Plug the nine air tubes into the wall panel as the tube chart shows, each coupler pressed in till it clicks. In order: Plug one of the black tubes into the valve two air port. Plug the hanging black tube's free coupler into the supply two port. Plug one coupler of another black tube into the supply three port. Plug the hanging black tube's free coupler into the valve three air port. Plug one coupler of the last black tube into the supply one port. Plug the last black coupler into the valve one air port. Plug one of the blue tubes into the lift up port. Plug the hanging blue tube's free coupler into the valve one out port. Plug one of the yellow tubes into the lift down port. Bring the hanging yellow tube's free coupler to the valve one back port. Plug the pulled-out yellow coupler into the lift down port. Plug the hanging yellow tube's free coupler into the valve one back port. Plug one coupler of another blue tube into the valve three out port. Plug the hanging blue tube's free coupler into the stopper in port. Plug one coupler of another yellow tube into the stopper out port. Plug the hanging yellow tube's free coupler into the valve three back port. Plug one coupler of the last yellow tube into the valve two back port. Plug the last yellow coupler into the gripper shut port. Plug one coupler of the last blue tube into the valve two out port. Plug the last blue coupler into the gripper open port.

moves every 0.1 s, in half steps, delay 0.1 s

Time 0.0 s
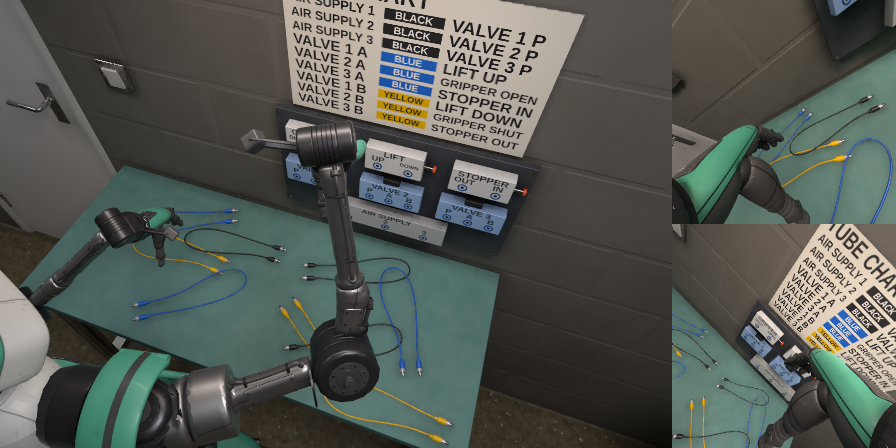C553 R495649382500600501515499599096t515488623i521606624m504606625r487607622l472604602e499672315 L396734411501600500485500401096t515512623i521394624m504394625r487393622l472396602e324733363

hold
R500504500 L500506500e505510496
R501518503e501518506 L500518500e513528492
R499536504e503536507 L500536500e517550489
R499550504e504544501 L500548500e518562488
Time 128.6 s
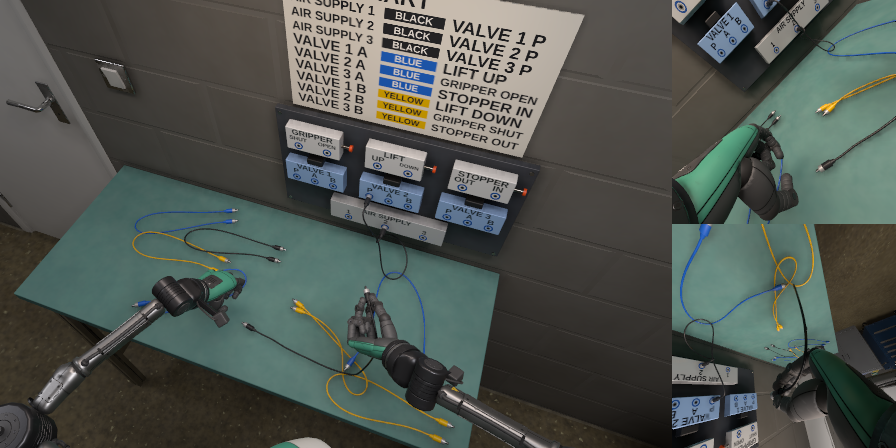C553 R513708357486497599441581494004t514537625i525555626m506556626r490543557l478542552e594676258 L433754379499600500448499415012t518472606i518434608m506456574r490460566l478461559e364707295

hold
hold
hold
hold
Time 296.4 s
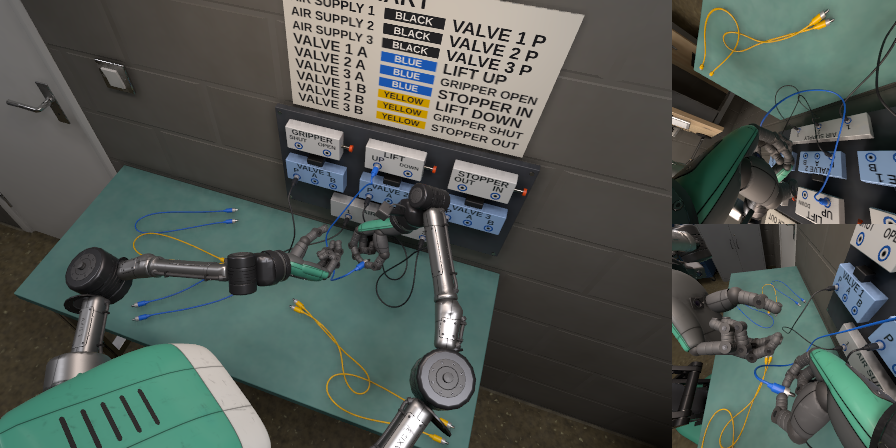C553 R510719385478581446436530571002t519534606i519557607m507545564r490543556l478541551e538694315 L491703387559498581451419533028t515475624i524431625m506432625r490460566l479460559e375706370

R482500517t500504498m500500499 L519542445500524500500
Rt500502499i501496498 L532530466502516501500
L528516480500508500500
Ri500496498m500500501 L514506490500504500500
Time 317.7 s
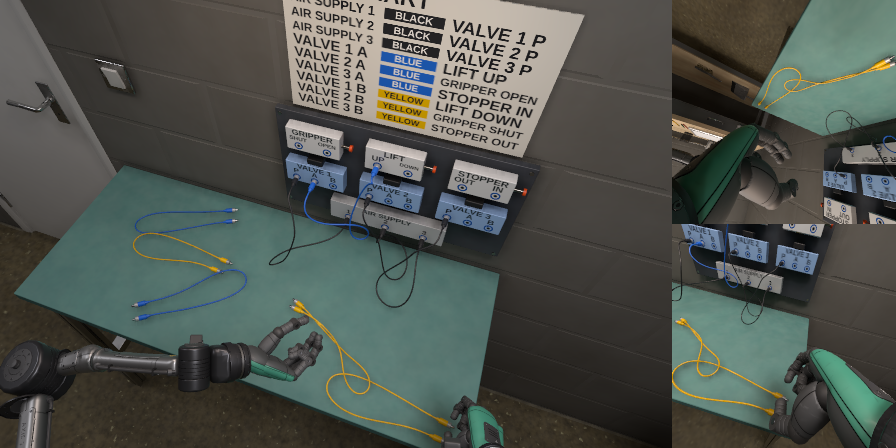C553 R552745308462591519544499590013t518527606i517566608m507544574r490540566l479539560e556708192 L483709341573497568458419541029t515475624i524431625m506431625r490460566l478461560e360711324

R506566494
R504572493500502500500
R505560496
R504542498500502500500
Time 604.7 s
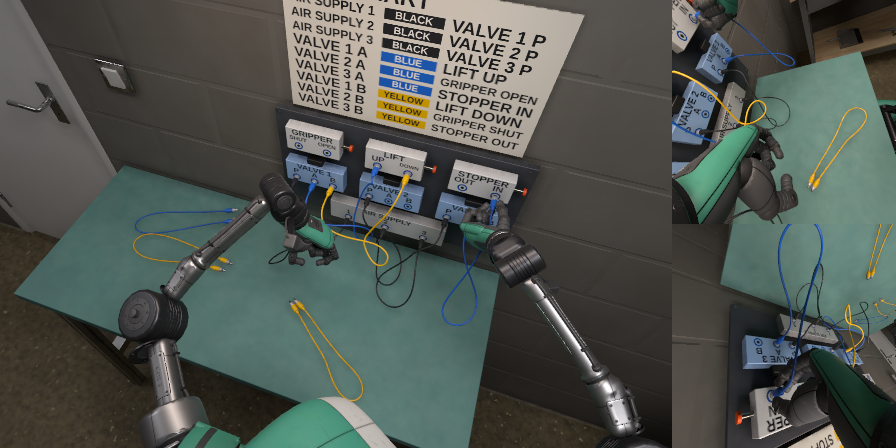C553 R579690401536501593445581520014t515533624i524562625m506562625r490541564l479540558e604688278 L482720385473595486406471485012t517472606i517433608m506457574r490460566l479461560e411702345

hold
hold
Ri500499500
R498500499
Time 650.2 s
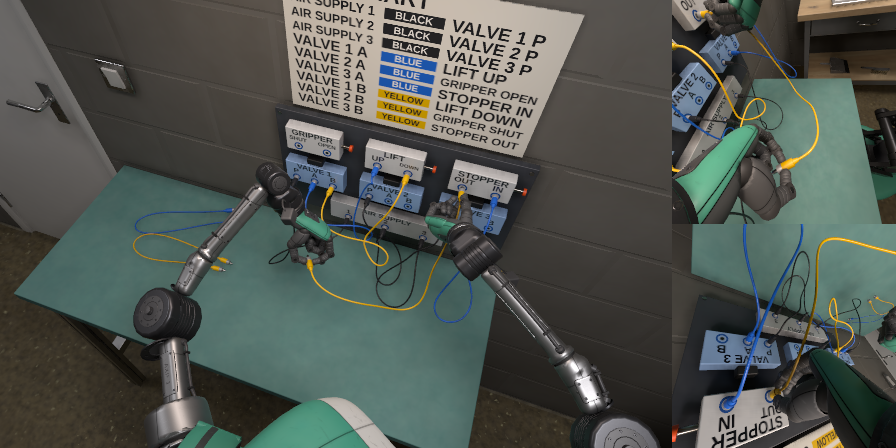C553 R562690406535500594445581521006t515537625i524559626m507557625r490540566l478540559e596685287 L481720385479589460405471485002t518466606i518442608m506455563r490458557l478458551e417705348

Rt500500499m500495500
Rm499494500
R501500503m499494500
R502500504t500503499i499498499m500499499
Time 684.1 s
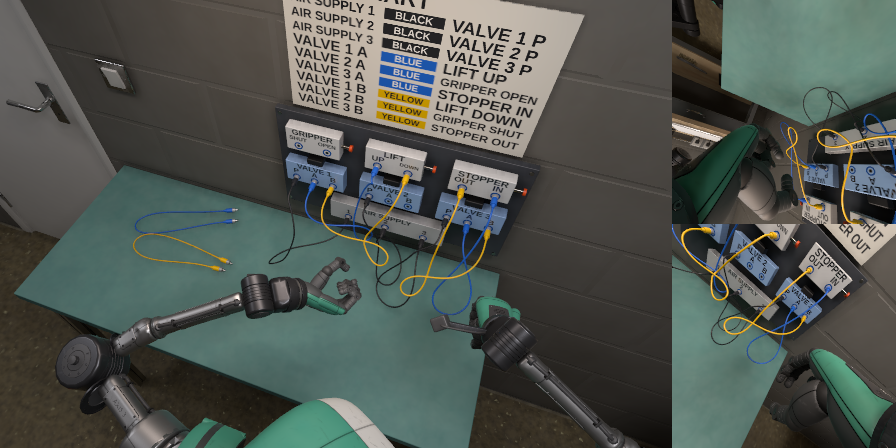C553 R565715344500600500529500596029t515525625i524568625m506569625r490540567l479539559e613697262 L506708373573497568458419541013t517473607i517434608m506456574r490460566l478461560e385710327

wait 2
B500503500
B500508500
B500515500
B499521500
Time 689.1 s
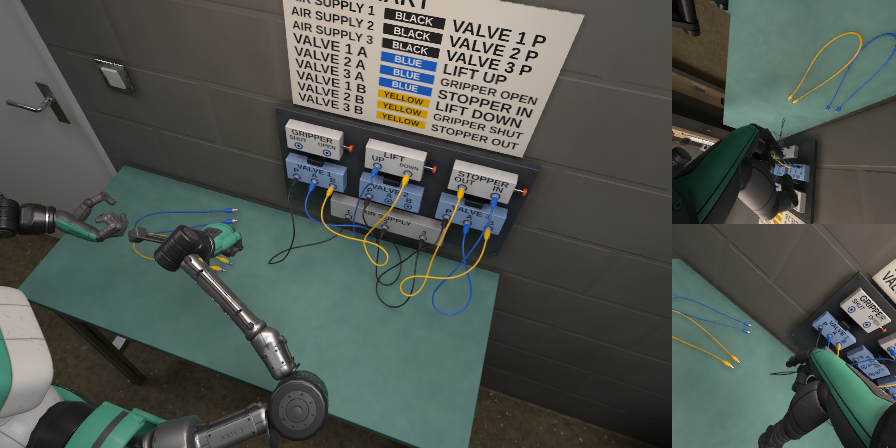C553 R434715387500600500530500595071t515488623i517605624m505544578r490540566l479539559e481697305 L375708417574497567459419542013t517473607i517434608m506456574r490460566l478461560e254710372

hold
hold
Lt500501502i500498503m500500502
Lt501508511i499489513m499501514
Lt501521517i500474517m498485537
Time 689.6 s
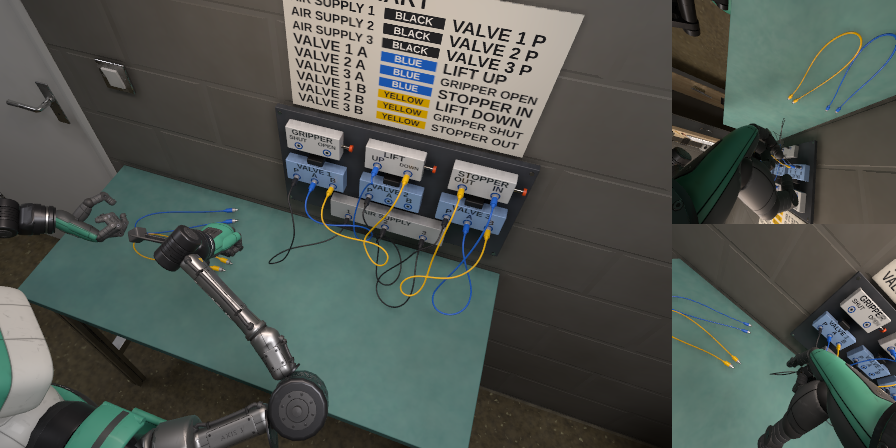C553 R434715387500600500530500595072t515487623i515606624m506543574r490540566l479539559e481697305 L375708417574497567459419542013t517473607i517433608m506456574r490460566l478461560e254710372

Lt500533514i504467512m499453547
Lt500530505i505475503m501440533
Lt497518499i506489499m502459512
Li504497499m501478501
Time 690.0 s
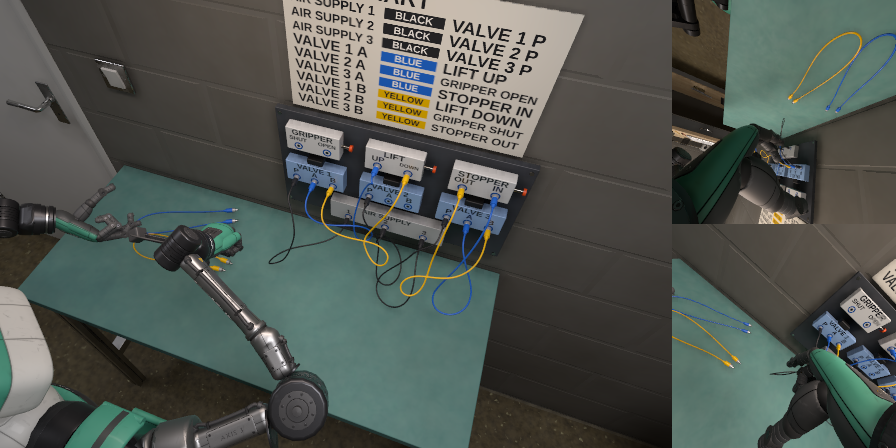C553 R434715387500600500530500595072t515487623i515606624m506543574r490540566l479539559e481697305 L375708417574497567459419542083t518505625i520397625m505416625r490460566l478461560e254710372

hold
R500500500t500505501i500499500 Lt499500500i501501500m500501500
R495518508t500512502i500494502 L506500520t500494501i500506500m500511499
R489544521t500515501i500489502 L513500546t500489501i500510500m500511500
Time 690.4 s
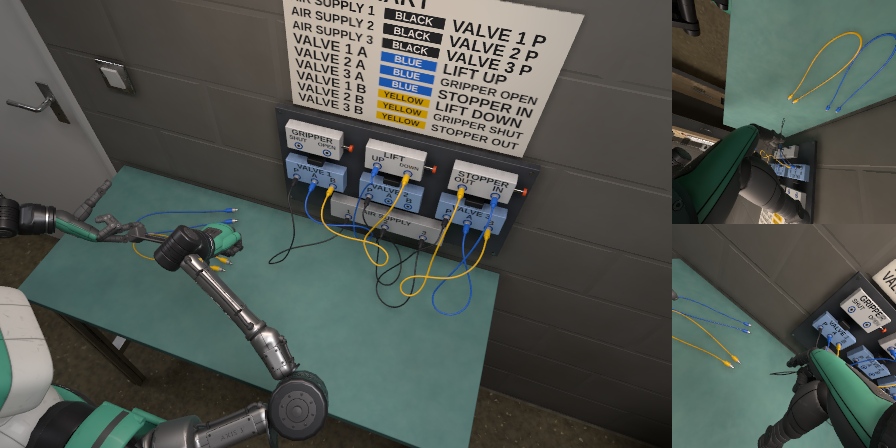C553 R434715387500600500530500595072t515488623i515606624m506543574r490540566l479539559e481697305 L375708417574497567459419542096t515512623i524397625m506395626r490460566l478461560e254710372

R484568532t500513497i500485499 L519502565t500488501m500512500
R481582540500502500500t500510491i500488496 L521502574t500488500i500509499m500512500
R480588542t500511484i499490490 L515500553t500489500i500511500m500512500
R478588541t500509486i500489484e490528529 L506498523500500500500t500488500i500512500m500512500
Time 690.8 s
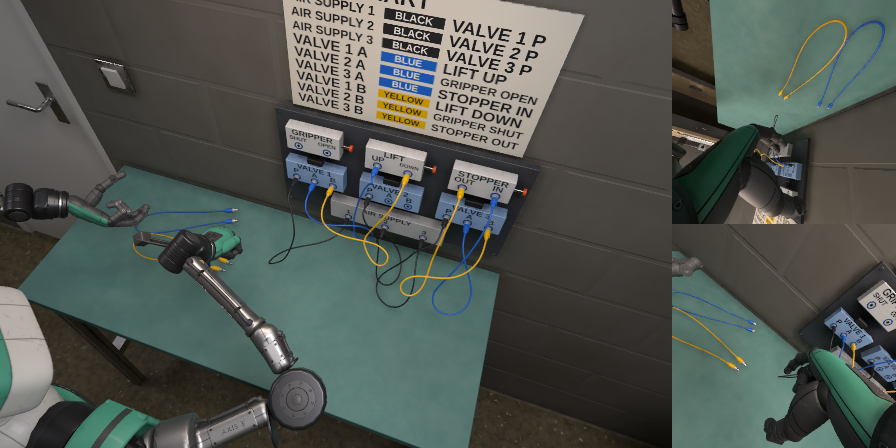C553 R431728394500600499531501595044t515507621i516589624m506543574r490540566l479539559e480701310 L379709429574497567459419542072t515498625i523409625m506412625r490460566l478461560e260712378

R477588540t501511491i501489487e486526532 Lt500489500i500512500m500512500
R475586541t501512496i501490493e484530535 Lt500490500i500512500m500512500
R474584547i501491498e477532542 Lt500490500i500510500m500505500
R473580556502502501500t500502499i501495499e471532548 Lt500491500i500505500m500504500
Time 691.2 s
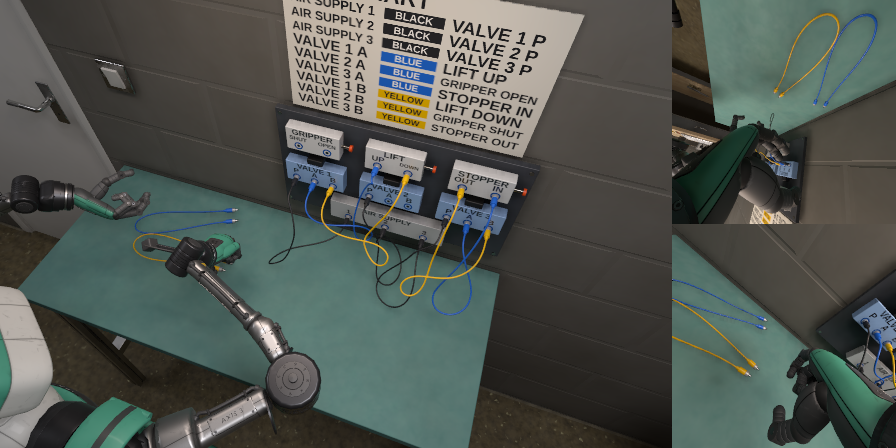C553 R426747403500600499531501595024t517520607i516575608m506543574r490540566l479539559e477708317 L380708432574497567459419542043t515484625i523425625m506427625r490460566l478461560e262713380

R476562551i501495500 Lt500499500
R480544537 Lt500501500i500501500m500501500
R486524525t500501500 Lt500499500
R494512513t501504500i500499500 Lt500493499i500503499m500502499r500500499l501500499
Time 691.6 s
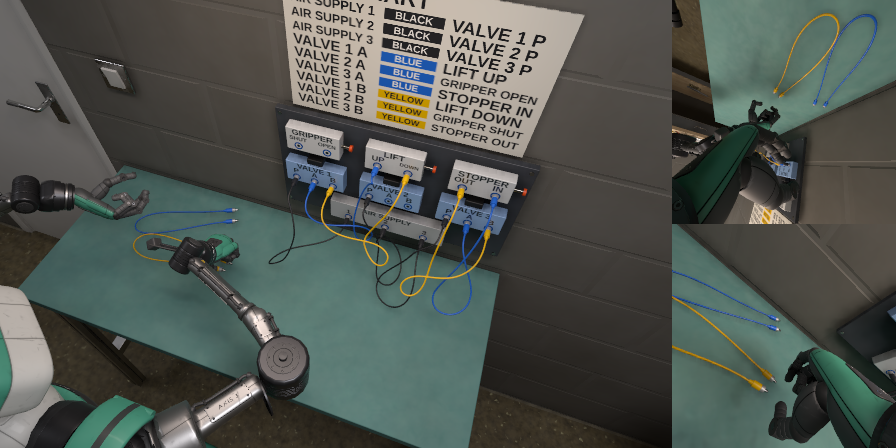C553 R421761413500600499531501595018t517523606i517568608m506543574r490540566l479539559e471713326 L380709432574497567459419542033t515479625i523430625m506431625r490460566l478461560e262713380

R498504506t501504500 Lt500496500i500501500m500501500r500501500l501500500
R499500502t500501500i500497499m500500499r500500499 Lt500499500
Rt500499500i500499500m499500500 Lt500501500
Rt499500500i500499500
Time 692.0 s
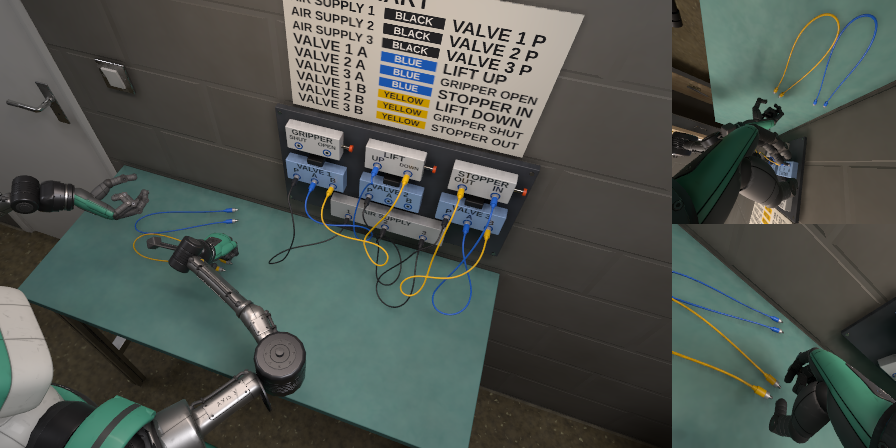C553 R420763415500600500532500595013t517526606i518565607m506543574r490540566l479539559e470714328 L380708432574497567459419542028t515475624i524432625m506431625r490460566l479461560e262713379

Rt500502500i500501500m500500501 Lr500499500
hold
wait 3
L498498499
R499500502 L497498498
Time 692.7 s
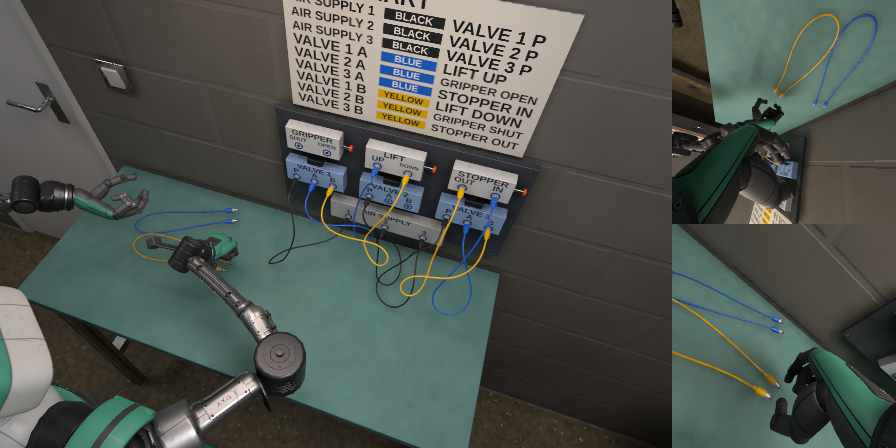C553 R420763415500600500532500595012t517528606i518566607m506543575r491540566l479539559e470714328 L380708432574497567459419542028t515475624i524432625m506431625r490460566l479461560e262713379

hold
R498500499
hold
hold
R497526501500494500500
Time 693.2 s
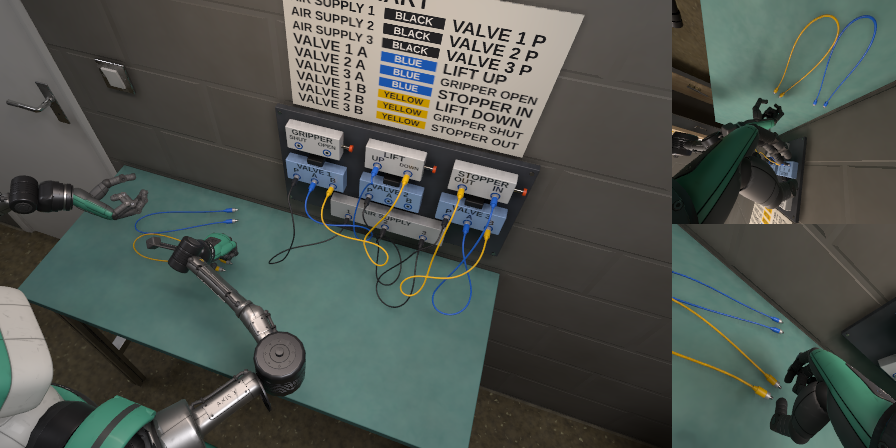C553 R420763415500600500532500595012t517528606i518566607m506543575r491540566l479539559e470714328 L379708432574497567459419542028t515475624i524432625m506431625r490460566l479461560e262713379

R493562503500486500500
R493566500500488500500
R498542496e499512497
R497520491
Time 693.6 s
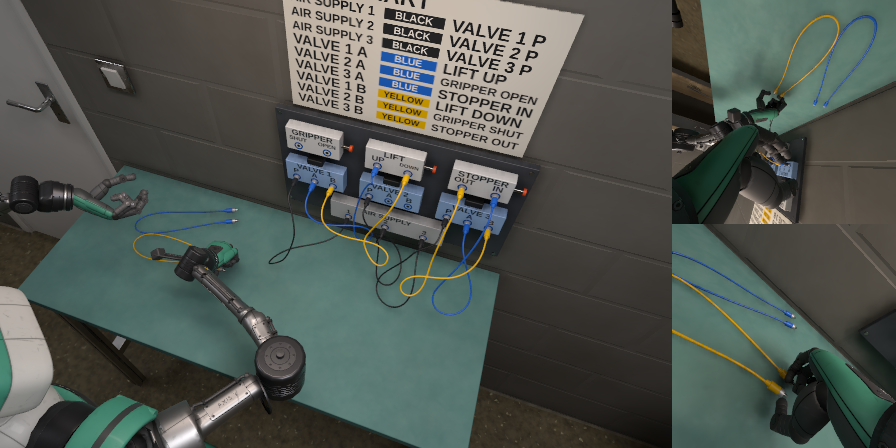C553 R419774415500600500525500597012t517528606i518566607m506543575r491540566l479539559e470719328 L379708432574497567459419542028t515475624i524432625m506431625r490460566l479461560e262713379

R497508483
R497510479
R499510480i499501501
R500514486
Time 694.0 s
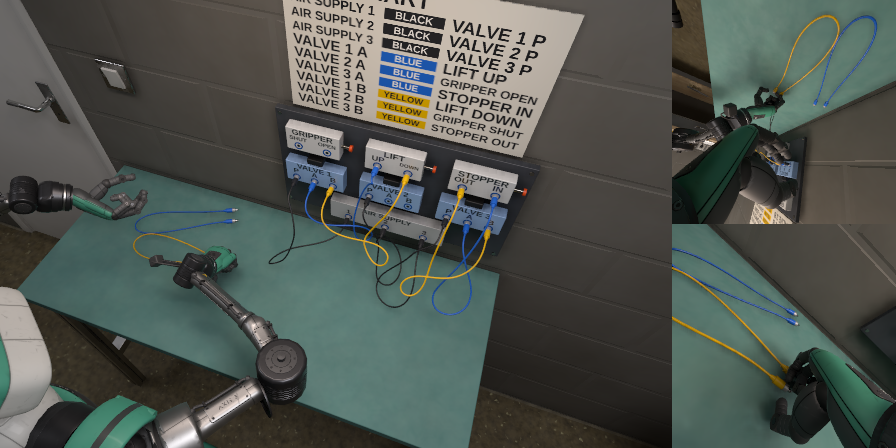C553 R418775413500600501525499597012t517528606i518567607m506543575r491540566l479539559e471719326 L379708432574497567459419542028t515475624i524432625m506431625r490460566l479461560e262713379

R502518494
R502520497
R501518498496500499500i499500501
Ri499500502
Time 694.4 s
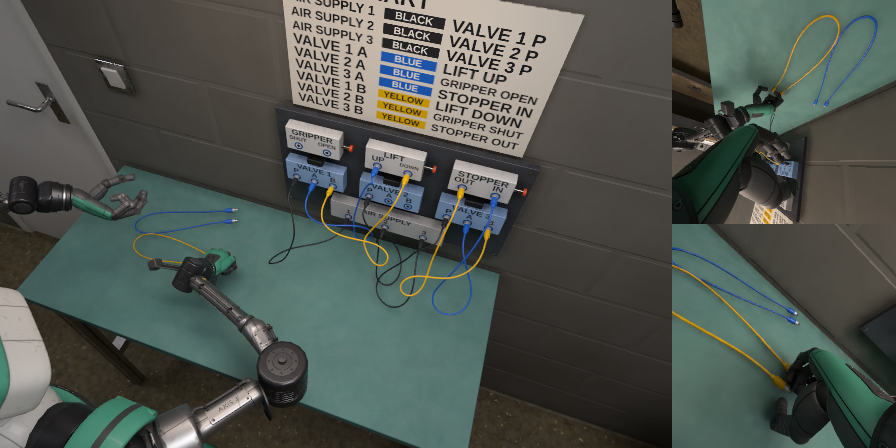C553 R417775412500600503524497597012t517528606i517566607m506543575r491540566l479539559e471719325 L379708431574497567459419542028t515475624i524432625m506431625r490460566l479461560e262713379

R503518499
hold
hold
R502512497
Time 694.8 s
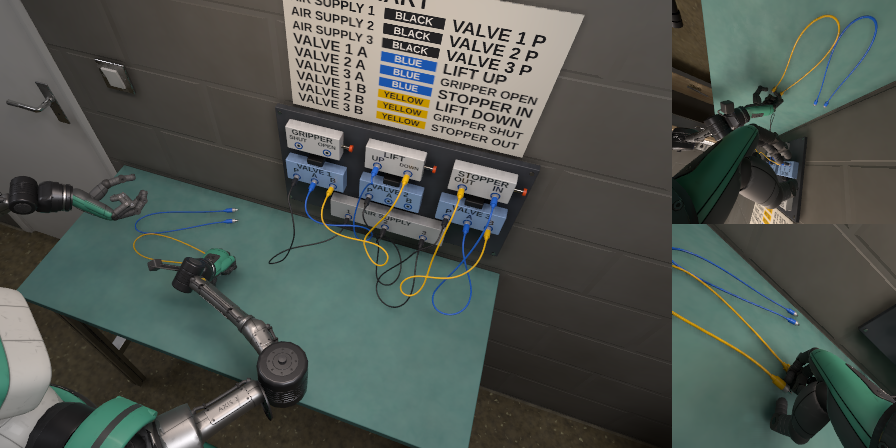C553 R417775412501600503524497597011t517528606i517565607m506543575r491540566l479539559e471720325 L379708431574497567459419542028t515475624i524432625m506431625r490460566l479461560e262713379

R502508497
R503506499
hold
hold
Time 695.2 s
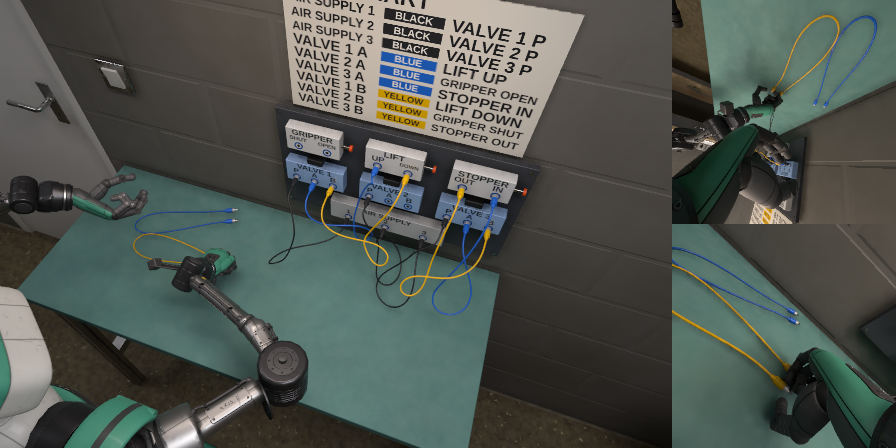C553 R417775412501600502524498597011t517528606i517566608m506543575r491540566l479539559e471719325 L379708432574497567459419542028t515475624i524432625m506431625r490460566l479461560e262713379

hold
Ri499501501
Rt501505500i501495500
hold
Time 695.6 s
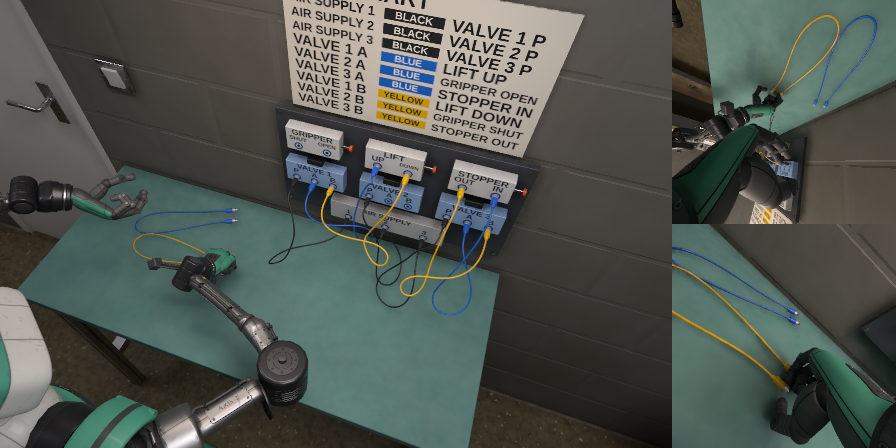C553 R417775411500600501524498597011t517528606i517566608m506543575r491540566l479539559e471719325 L379708432574497567459419542028t515475624i524432625m506431625r490460566l479461560e262713379

Rt500504500i501494499
Rt500502500i500495500
Ri501495500
Ri500499500
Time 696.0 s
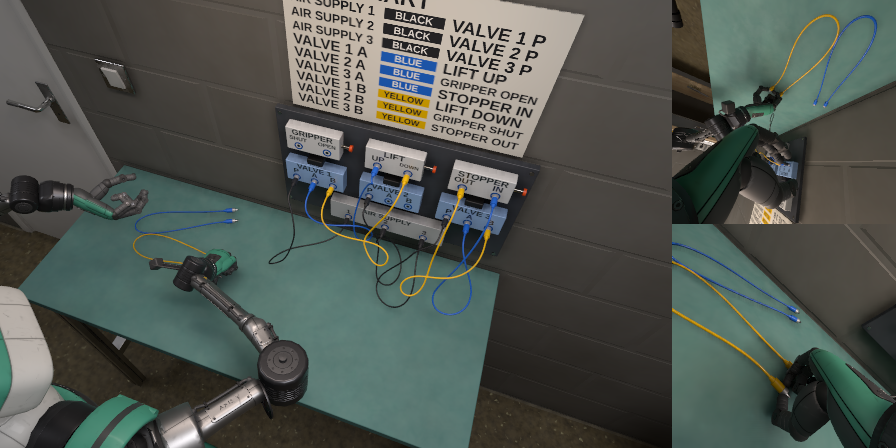C553 R418776411500600500525500597003t518533606i518558608m506543575r491540566l479539559e471720325 L379708432574497567459419542028t515475624i524432625m506431625r490460566l479461560e262713379

Rt500501498i500498498m500500499
Rt501505497i501495496m500500497r500500497l500500498
R500498500t501507496i502492495l501500497
R500496500m500500497r500500497
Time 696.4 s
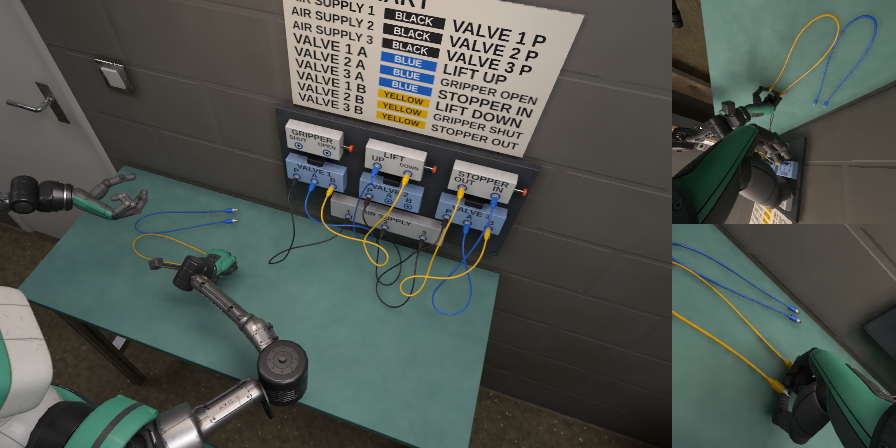C553 R418776411500600500525500597002t518534606i519557607m506543573r491540564l479539558e471719326 L379708432574497567459419542028t515475624i524432625m506431625r490460566l479461560e262713379

R500494500t501508496i501491496m500500497r500500497l501501497 L500500500
Rt501508496m500500497
Rm500500497r499500497l500500498
Rm500500497r499500497l500500498
